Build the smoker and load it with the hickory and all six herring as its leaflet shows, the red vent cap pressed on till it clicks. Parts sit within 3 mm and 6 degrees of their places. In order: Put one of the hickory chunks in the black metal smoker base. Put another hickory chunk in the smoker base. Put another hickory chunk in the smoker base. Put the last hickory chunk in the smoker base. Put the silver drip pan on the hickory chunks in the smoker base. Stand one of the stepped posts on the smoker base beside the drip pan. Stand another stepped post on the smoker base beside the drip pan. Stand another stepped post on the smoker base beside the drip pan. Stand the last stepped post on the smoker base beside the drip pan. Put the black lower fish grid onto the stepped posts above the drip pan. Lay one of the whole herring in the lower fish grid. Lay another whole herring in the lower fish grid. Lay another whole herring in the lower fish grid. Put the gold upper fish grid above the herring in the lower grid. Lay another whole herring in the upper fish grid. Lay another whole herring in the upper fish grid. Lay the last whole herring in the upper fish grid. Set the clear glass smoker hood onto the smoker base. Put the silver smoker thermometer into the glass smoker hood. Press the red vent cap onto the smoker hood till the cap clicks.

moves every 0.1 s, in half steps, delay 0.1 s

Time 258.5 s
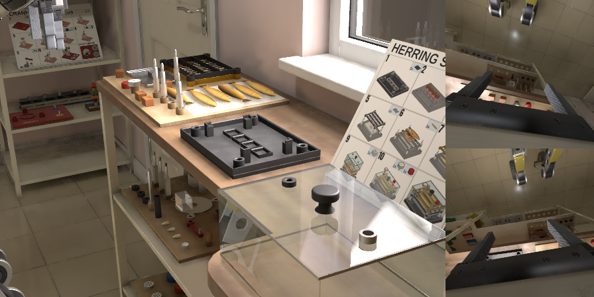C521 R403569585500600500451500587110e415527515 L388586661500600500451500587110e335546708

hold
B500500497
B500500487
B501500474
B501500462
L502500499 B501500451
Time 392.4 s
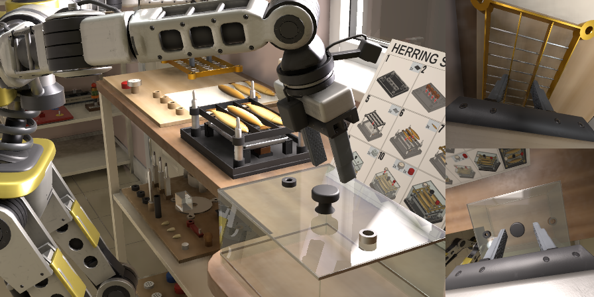C521 R535585445528595513544500410055e452543458 L480620735500600501410500456048e416561701

L519466396
L518470394
L518472394
L518474394
L520476393
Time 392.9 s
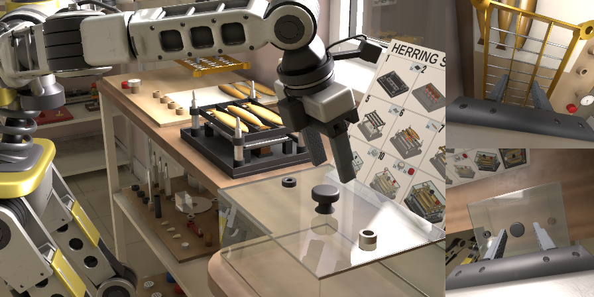C521 R535585445527595513544500410055e452543458 L485612709500600501410500456048e413560702

L520476393
Re500502500 L520476393e538490492
L520476393
L520476393
L518478394
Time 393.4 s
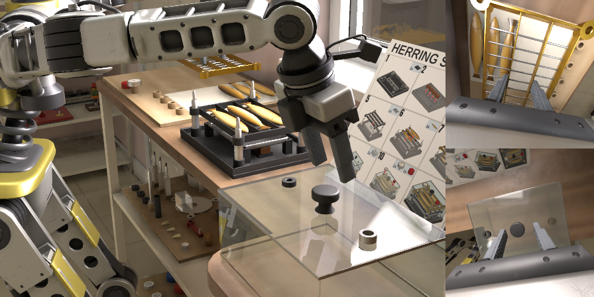C521 R535585445528595513544500410055e452543458 L491606680500600501410500456048e422559700

L519478396
L519478396
L518476394e567482464
L518476394
L519476396
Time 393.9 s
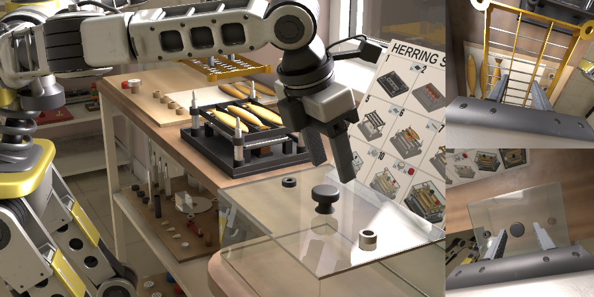C521 R535585445527595513544500410055e452544458 L497600652500600500410500456048e439556693

L519476396
L521478395
L520480393
L518482394
L518484394
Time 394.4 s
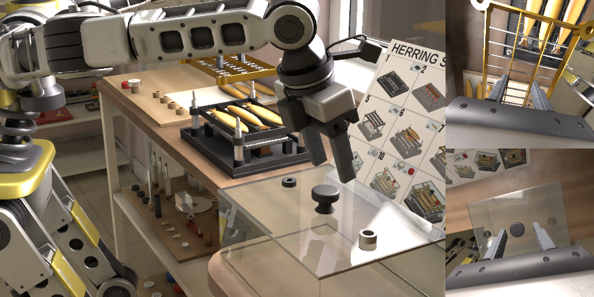C521 R535585445528595513544500410055e452544458 L503595624500600500410500456048e458553678

L518490394
L518496394
L518506402
L517518413
L511530441
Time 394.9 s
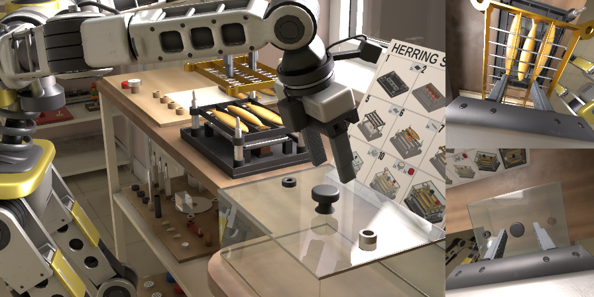C521 R535585445528595513544500410055e452544458 L509593596500600500410500456048e471550657

L504534469
L502522490
hold
L500498500
hold
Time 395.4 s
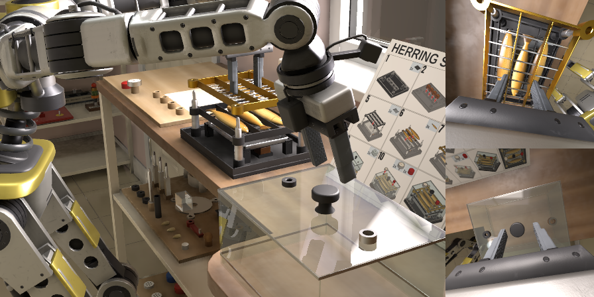C521 R535585445528595513544500410055e452544458 L510599588500600500410500456048e474553650

hold
L501504497
L501510497
L501516497
L500516500
L500516500
L500516500
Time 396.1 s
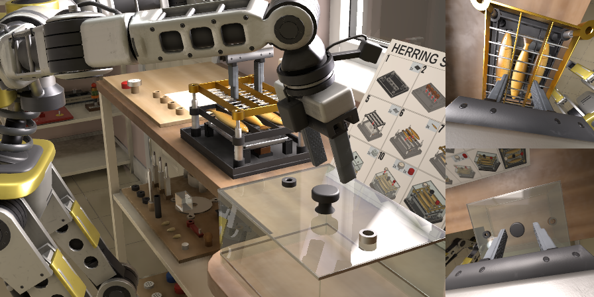C521 R535585445527595513544500410055e452544458 L511603587500600500410500456048e475555649

L500518500
L500516500e499498503
L500510500e499498503
L500504500
hold
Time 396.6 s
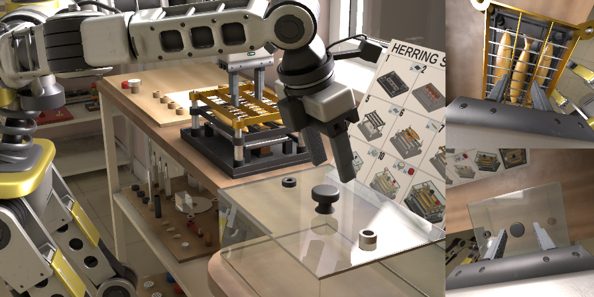C521 R535585445528595513544500410055e452543458 L511607587500600500410500456048e475556650

hold
L500502500500500500510
hold
hold
hold
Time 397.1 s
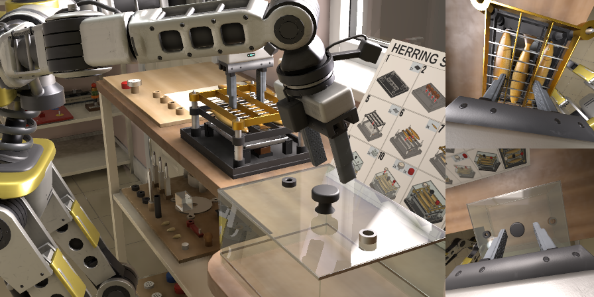C521 R535585445528595513544500410055e452543458 L511608587500600500410500456058e475556650

L498496501
L498480501
L499462507
L500454536
L498456568500500500465
L498472593503500501500
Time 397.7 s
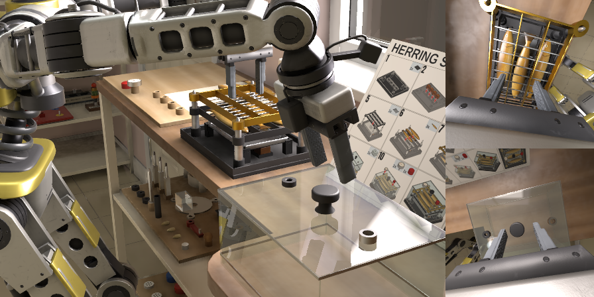C521 R535585444528595514544500410055e452543458 L510601590500600500410500456058e474553652

L497492605
L497506609504500503500
L497512609504500503500
L497516609
L497520609503500501500
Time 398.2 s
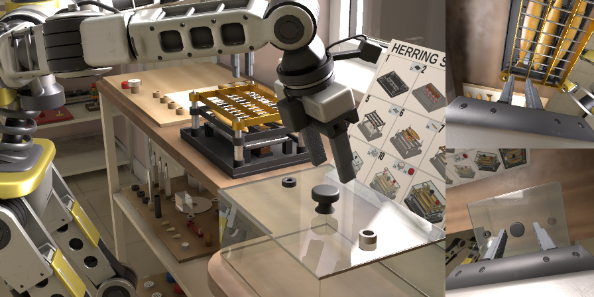C521 R535585445528595514544500410055e452543458 L509599618499600502410500456023e464553671

L497522609504500503500
L497522609505500502500
L497522609
L496524607503500501500
L499524608504500503500e455504534
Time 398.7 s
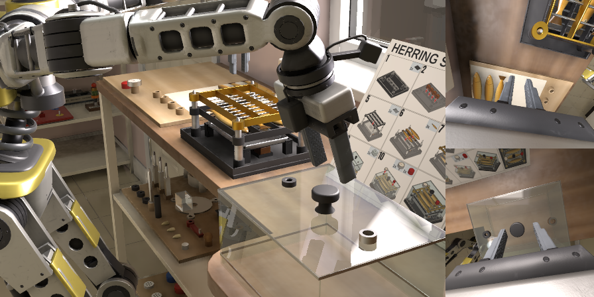C521 R535585445528595514544500410055e452543458 L507604647498600505410500457023e450557686

L499524608e461504529
L498522606503500501500e461504524
L496524607504500500500
L498526606504500500500
L498526606504500503500
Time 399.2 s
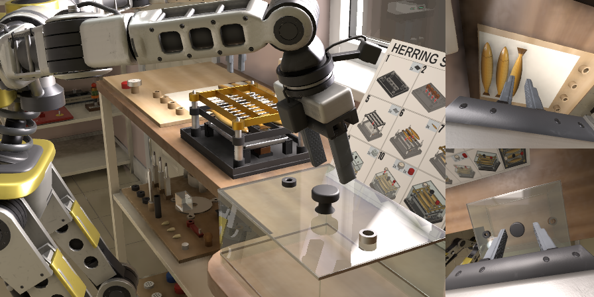C521 R535586445527595513544500410055e452544458 L506611676497600507410500457023e439559693

L497528600
L497528591503500501500
L498526568
L498524546
L500514522
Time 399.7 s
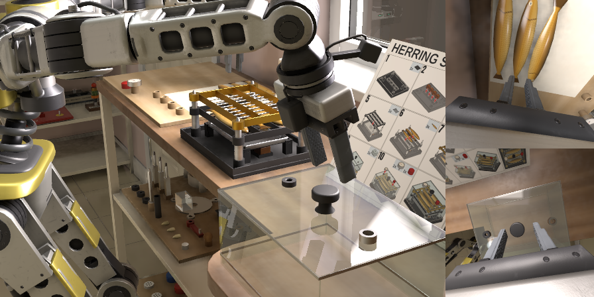C521 R535585445528595513544500410055e452544458 L505618700495599509410499457023e435561695

L500504509
L500500500
hold
hold
hold
L503518501
